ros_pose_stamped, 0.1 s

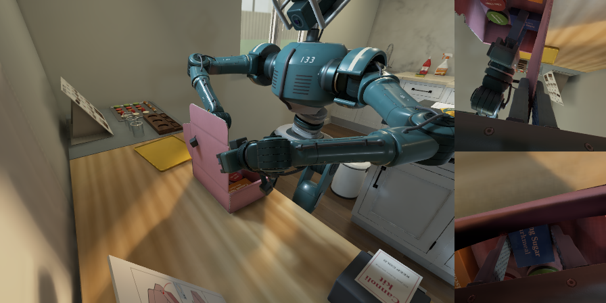R 458 -23 24, 19 1 -98, 0 -100 -2, 55. L 501 119 182, -4 -87 -49, 100 -5 -1, 7. Base. Camera 780 526 481, -51 -71 -49, -82 57 1
right_pose: {position: {x: 0.4584, y: -0.0226, z: 0.0238}, orientation: {x: -0.995, y: 0.002, z: -0.096, w: 0.007}}
right_gripper: {position: 0.0552}
left_pose: {position: {x: 0.5015, y: 0.1189, z: 0.1824}, orientation: {x: 0.623, y: 0.598, z: -0.367, w: 0.345}}
left_gripper: {position: 0.0069}
base: {forward: 0.0000, left: 0.0000, turn_left: 0.000}

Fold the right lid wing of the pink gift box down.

right_pose: {position: {x: 0.4486, y: -0.0243, z: 0.0648}, orientation: {x: -0.995, y: 0.002, z: -0.101, w: 0.011}}
left_pose: {position: {x: 0.5015, y: 0.1182, z: 0.1814}, orientation: {x: 0.623, y: 0.599, z: -0.368, w: 0.344}}
left_gripper: {position: 0.0000}
